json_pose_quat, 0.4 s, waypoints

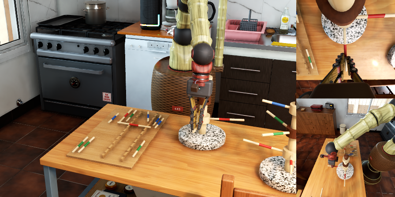R 742 160 133, 13 -2 -99, 10 100 0, 8. Base. Camera 2093 287 795, -90 -21 -38, -23 97 0
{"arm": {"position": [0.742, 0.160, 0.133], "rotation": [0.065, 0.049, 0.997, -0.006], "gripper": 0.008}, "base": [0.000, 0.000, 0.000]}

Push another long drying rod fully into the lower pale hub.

{"arm": {"position": [0.728, 0.161, 0.131], "rotation": [0.064, 0.049, 0.997, -0.005], "gripper": 0.000}}
